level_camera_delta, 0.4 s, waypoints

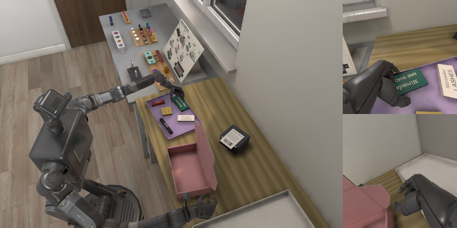R 149 1219 517, 27 55 79, 95 0 -32, 14, tips 15 26 124, 15 67 125, 7 43 74, -10 40 66, -22 39 59. L 13 1367 1307, 17 88 -45, -86 -9 -50, 51, tips 15 -2 124, 15 -92 125, 6 -43 74, -10 -41 66, -21 -39 60. Base. Camera 2304, -2 76 65, 100 2 0

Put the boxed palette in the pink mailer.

R500500500500500500501t499500500i500500500m500500500r500500500l500500500 L507512497t500500500i500500500m500500501r500500500l500500500 B500500500
